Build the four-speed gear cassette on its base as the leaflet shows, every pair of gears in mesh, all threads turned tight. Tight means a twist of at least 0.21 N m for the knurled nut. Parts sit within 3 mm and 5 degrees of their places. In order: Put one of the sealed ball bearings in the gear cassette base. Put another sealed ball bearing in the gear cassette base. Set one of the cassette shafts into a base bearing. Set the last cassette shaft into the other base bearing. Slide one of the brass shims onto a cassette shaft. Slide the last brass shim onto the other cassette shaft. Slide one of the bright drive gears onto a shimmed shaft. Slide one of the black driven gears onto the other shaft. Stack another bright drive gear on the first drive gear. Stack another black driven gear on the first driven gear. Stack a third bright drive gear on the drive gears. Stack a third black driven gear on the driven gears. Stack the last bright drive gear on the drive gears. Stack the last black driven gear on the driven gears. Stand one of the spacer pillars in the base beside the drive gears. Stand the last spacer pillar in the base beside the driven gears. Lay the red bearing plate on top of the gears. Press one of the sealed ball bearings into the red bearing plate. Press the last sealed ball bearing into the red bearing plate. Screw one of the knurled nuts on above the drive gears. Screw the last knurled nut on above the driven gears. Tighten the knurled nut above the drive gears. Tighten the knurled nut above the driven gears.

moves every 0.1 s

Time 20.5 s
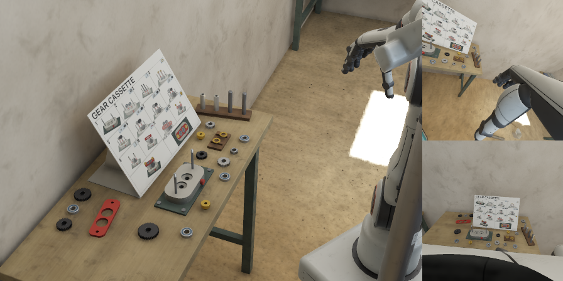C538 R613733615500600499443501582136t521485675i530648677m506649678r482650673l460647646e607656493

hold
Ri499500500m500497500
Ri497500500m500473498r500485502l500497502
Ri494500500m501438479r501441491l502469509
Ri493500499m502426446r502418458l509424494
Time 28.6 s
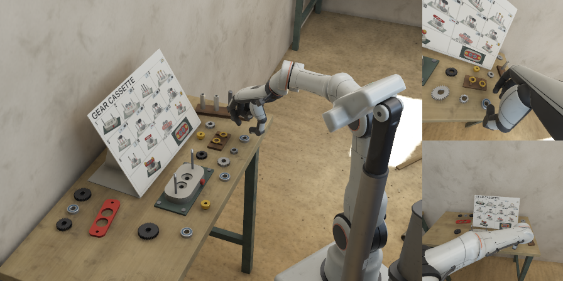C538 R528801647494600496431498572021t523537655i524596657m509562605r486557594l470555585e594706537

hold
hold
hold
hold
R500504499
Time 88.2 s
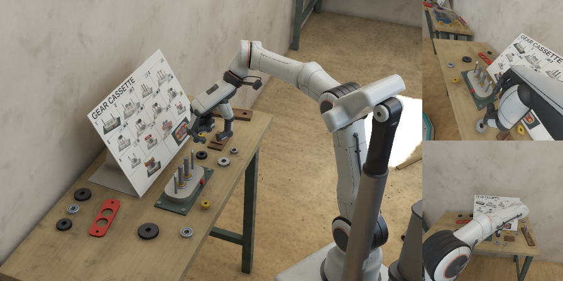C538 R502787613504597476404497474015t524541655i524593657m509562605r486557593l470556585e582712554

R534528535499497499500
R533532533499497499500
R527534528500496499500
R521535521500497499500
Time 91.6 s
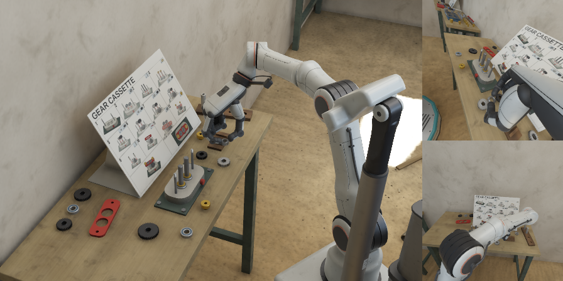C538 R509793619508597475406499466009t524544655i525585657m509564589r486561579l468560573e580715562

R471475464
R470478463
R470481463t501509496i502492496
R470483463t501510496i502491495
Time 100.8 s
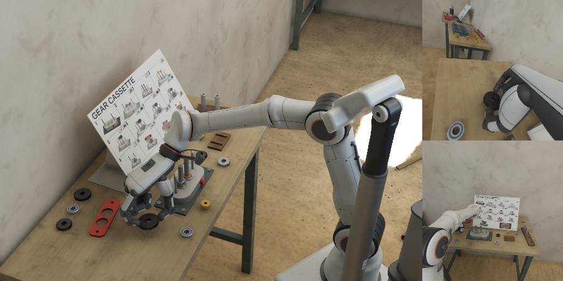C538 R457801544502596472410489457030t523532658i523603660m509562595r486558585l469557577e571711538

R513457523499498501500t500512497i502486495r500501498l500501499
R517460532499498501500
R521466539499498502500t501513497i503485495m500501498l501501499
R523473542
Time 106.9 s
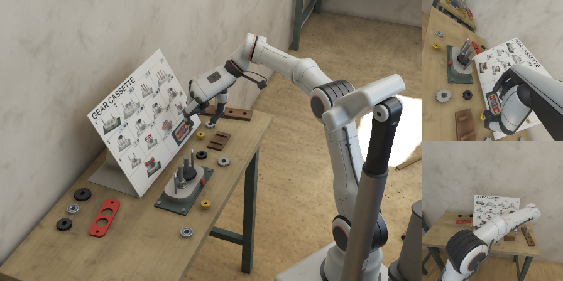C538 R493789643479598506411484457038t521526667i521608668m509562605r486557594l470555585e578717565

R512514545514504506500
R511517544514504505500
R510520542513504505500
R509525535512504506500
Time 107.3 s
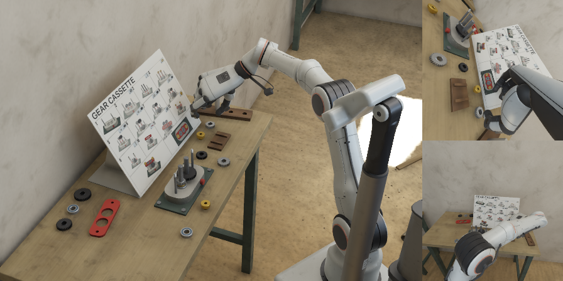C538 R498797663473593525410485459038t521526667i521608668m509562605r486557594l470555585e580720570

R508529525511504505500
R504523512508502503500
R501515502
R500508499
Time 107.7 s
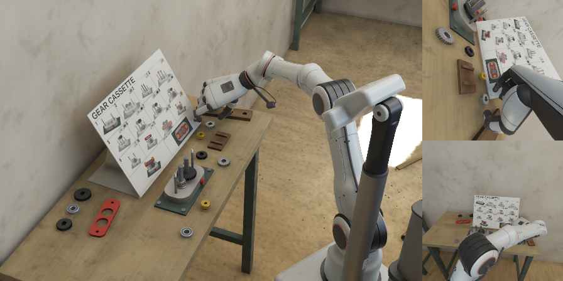C538 R499806669470589533410484460038t521526667i521608668m509562605r486557594l470555585e581721572

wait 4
R501499499
hold
hold
hold
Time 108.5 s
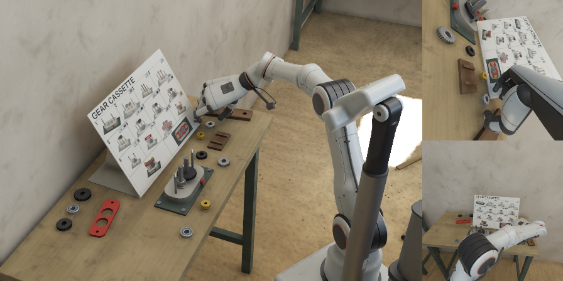C538 R499807669470589534410485460038t521526667i521608668m509562605r486557594l470555585e581721572

R500504498t501505491i501495490
R501509498t502511488i502489488
R501512498500501500500t501507494i500498498
R501510498i500498501m500500498r500500498l501500499
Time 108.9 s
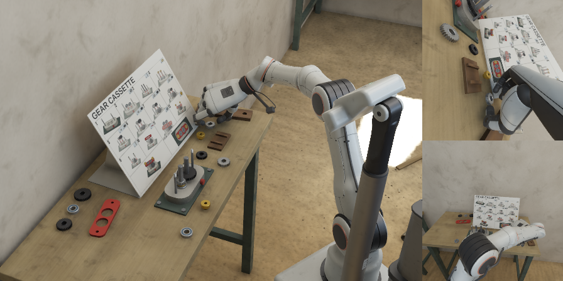C538 R499810668470589534409485460025t523535657i523600659m509562605r486557594l470555585e581721573

R500506498t500496500i500501497m499500500r500499500l501500500
Rt501499497i501498495m500500501r500500501
Rt502500498i501499497m500500501r500500501
Rt502502499i501496499
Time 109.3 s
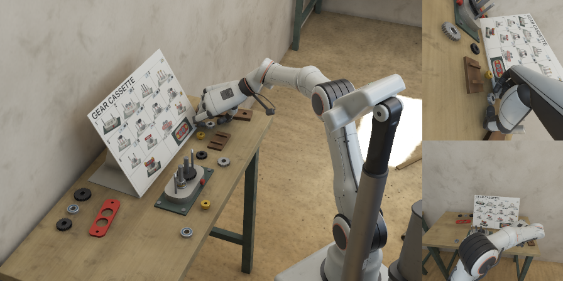C538 R499812668470589534409485460025t522534655i524599656m509562605r486557594l470555585e580721573

Rt502506500i500495500
R501500499i500495500
Ri500495500
Ri500495500
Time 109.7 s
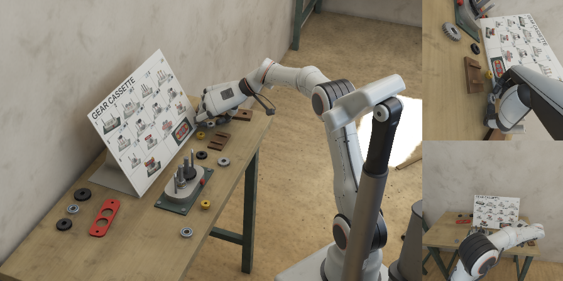C538 R499812668470589534409485460016t523540654i524593656m509562605r486557594l470555585e580721573

Rt501502500i500495500
Rt501502500i500499500
Rt501500499i500498499
Rt501502499i501496498m500500498r500500498l500500498
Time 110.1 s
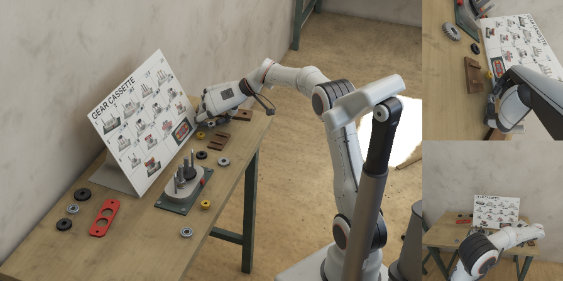C538 R499812668470589534409485461014t524541654i525591656m509561605r486557594l470555585e580721573

Ri501495498m500500497r500501497l500501497
Rt501503500i501496499m500500497r500501497
Rm500500497r500501497l500500498
Rt501504499i501495499m500500497l500500498
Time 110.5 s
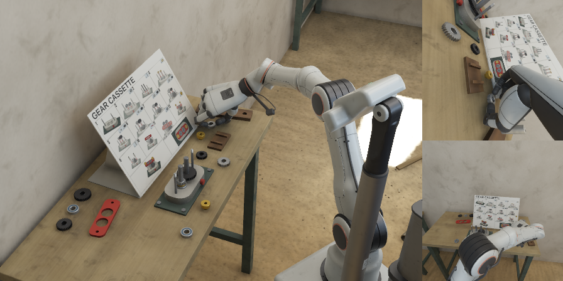C538 R499812668470589534409485461014t524541654i525590656m509562601r486558590l470556581e580721573

Rt501505498i501494498r500500498
R500499500
R500497500t501507498i501493497m500501498r500500498l501500498
R501495499i501492497r500501498l501501498
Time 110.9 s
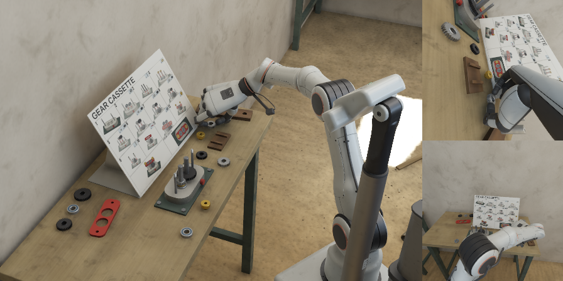C538 R499812668470589534409485461014t524541654i525589656m509562598r486558588l470556579e580721573

R501492499500500500500t500508498m500501496r500501497l500501497
R502490498m500500496r500501496l500501497
R504488494500501500500i501492497m500500496r499501496l500501497
R510488483500502500500t501508497m500500496r499501496l500501497
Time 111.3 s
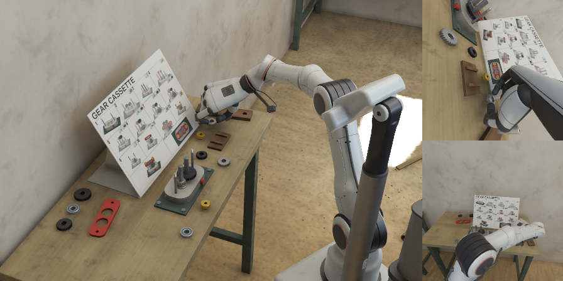C538 R500808666471589534409485462014t524541655i525589657m509563593r486559583l469558575e581720571

R517488471500504500500m500501496l500501497
R523492462500505500500t501509497i502491496m500501497r500501497l500501498
R526495457500505499500t501511496i502489495r500502498
R526499457499505499500t501512495i502487494
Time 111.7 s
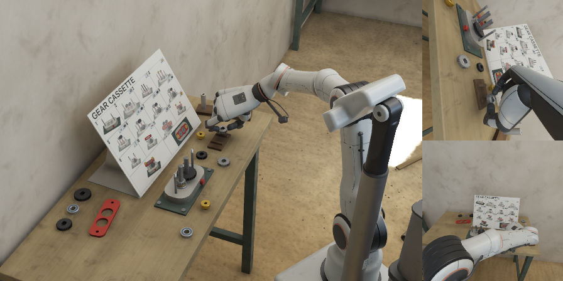C538 R510805649473589537406485468014t524541655i525589657m509564590r486561580l469559573e588711554

R526502457499506500500t501513495
R524507459499505500500t501514495i503486494
R521509466499504499500t501515494i503485493m500500501r500500501
R513511479499503499500
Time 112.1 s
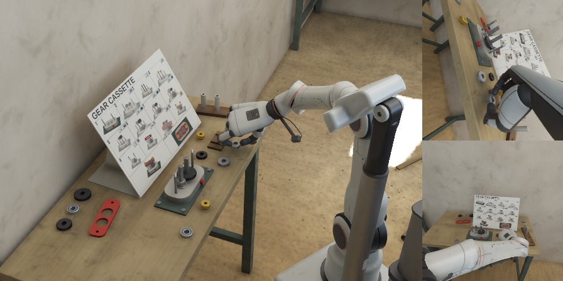C538 R519807634476589539404484475014t524541655i525589657m509564590r486561580l469559573e595706535

R506510490t502516494i503484492
R502508497499500499500i503483492
R501505499i502484492m500500499r500500499
R500503500t501512495i501488494m500500498
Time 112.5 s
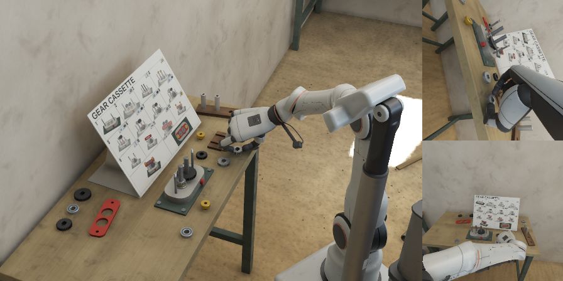C538 R521811632477589538404485477014t524541655i525589657m509564590r486561580l469559573e595706534

R500502500t500509497i501491496r499501498l501500499
hold
hold
hold
Rt501504499i501495498
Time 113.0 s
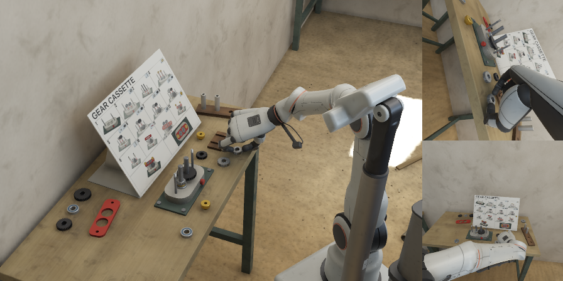C538 R521811632477589538404485477014t524541655i525589657m509564589r485561579l469559572e595706535

R501499500t501500500i500499500l500500501
Rt500499500i500501500l500500501
R500498500t500498500i500502500l501500500
R500493499t499497500i499503500l501500500
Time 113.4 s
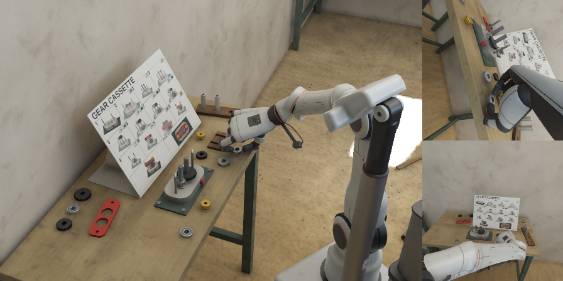C538 R521811632477589538404485477016t524540655i524590658m509564589r485561579l468559572e595706535

R501488499t499497500i499503500
R501490500497500500500i500505499m500499507r500499502l500500503
R500495501495499499500m500497510r501497509l501497507
R499498502495498498500t501500499i500502499m500498511r500498506l501498505
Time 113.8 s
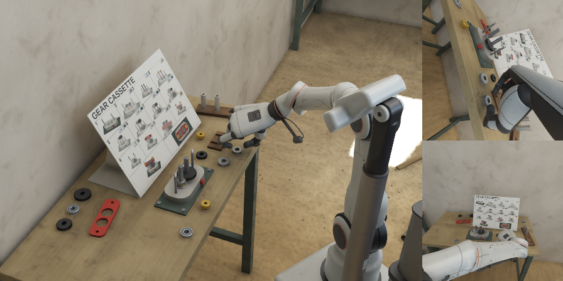C538 R521808632477591535404485477021t523537655i524596657m509562595r486560583l468558575e595706534

R500498500494498498500t501501500m500500508r501496506l501498507
R500498500494499499500m500501506r500497505l501499506
R501498500495499499500l501498504
R501498500495499499500r500500503l501500502
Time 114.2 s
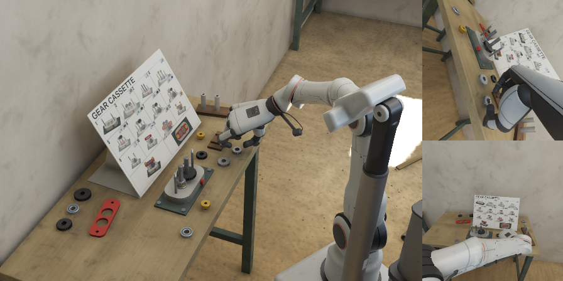C538 R521807632479594527404485476020t524538655i524596656m509562604r486556591l469555583e594706539

R500498500494499499500m500500501r500501502l501500501
R500499500493498498500r500501502
R501499500493498498500r500501502l500500501
R501499500493498498500
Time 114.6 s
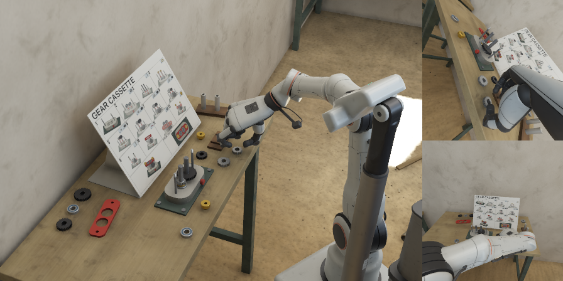C538 R521807631481597517404485475020t524538655i524596656m509562605r486557593l470556584e593707544

R500498500492498498500
R500499499492498498500
R501500499492498498500
R501500500492498498500
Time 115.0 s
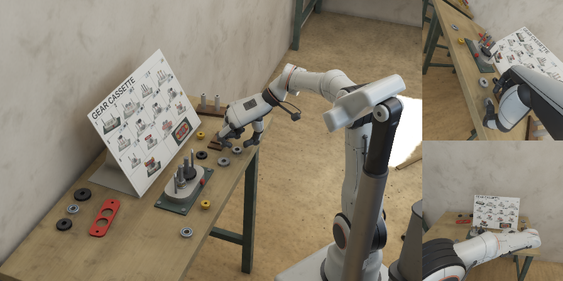C538 R521807630483598505405485473020t524538655i524596656m509562605r486557594l470556585e591709550

R500500500492498498500
R500500499492498498500
R501500499492498498500
R501500500493499498500
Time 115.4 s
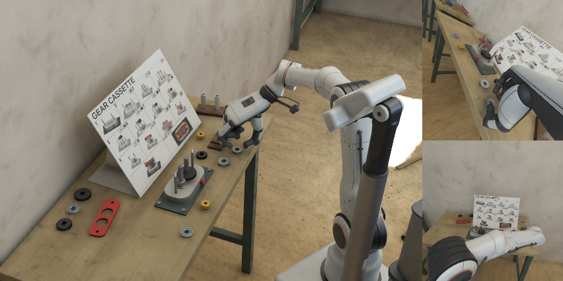C538 R521807630486599493405485473020t524538655i524596656m509562605r486557594l470556585e589712557

R500500500493499498500
R500501500493498498500
R500502500493498498500
R500501500494499499500
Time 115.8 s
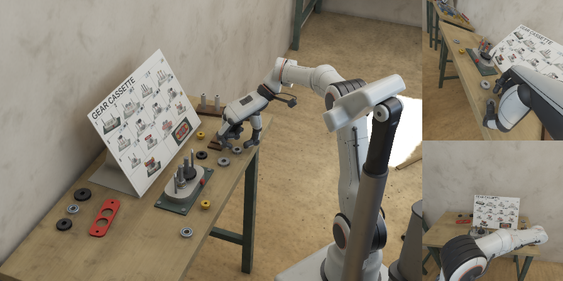C538 R521808629490598481405485472020t524538655i524596656m509562605r486557594l470556585e586715563

R500500499494499499500
R501501500494498499500
R500502500494498499500
R500504500496499499500
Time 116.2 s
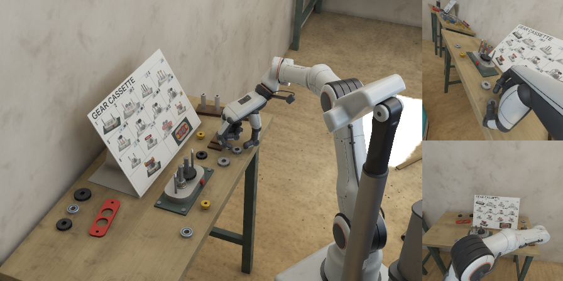C538 R521808629492596472406484471020t524538655i524596656m509562605r486557594l470556585e585718569

R500505500498500499500
hold
hold
R501499499
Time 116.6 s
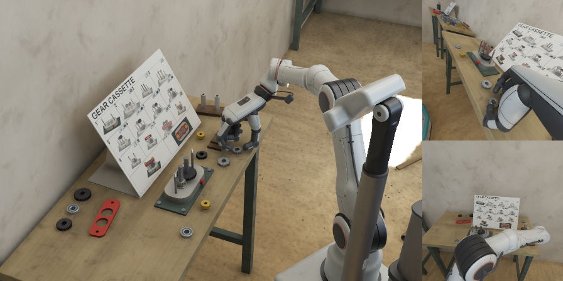C538 R521810629493595470406484471020t524538655i524596656m509562605r486557594l470556585e584719570

hold
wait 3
R501502500500499500500
R501504501
R501506502
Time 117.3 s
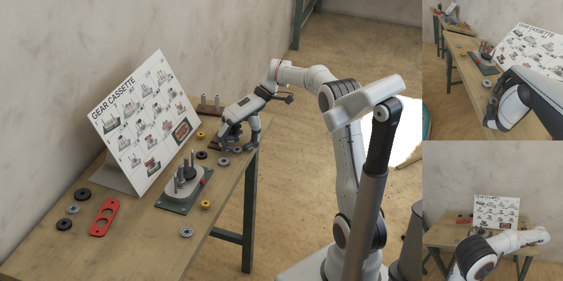C538 R521811630493595470406484471020t524538655i524596656m509562605r486557594l470556585e584719571

R501505501
R501503500
hold
R501501499t499499500
hold
Rt499501500i500497500
Rt500504500i501495500
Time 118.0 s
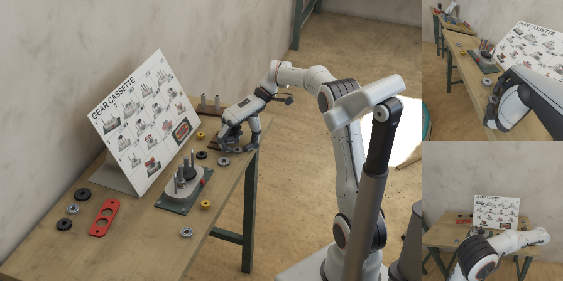C538 R522812630493595471406484471019t524538654i524596656m509562605r486557594l470556585e584720572

R501501499t500504501
R500501499i500495500
R500501499t499497501i499500500
Rt500504498i501494497m500500498r500500498l501500498
